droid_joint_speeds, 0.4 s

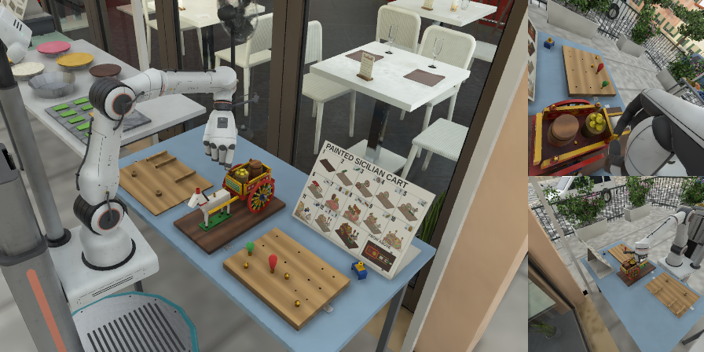R joints -10 12 94 -69 127 92, 509 -29 163, 0 2 -100, -59 -81 -2, 2, tips 24 49 154, 26 81 156, 10 64 89, -14 61 80, -31 59 72. Torso joints 386. Base. Camera -170 -1114 1048, 50 64 -59, 80 -59 3

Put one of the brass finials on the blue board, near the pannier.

[0.01, 0.00, 0.00, 0.00, -0.01, 0.00, 1.00, 0.000, 0.000, 0.000, 0.000, 0.000, 0.000, 0.000, 0.000, 0.000, 0.000, 0.000, 0.000, 0.000, 0.000, 0.000, 0.000, 0.000, 0.000, 0.000]
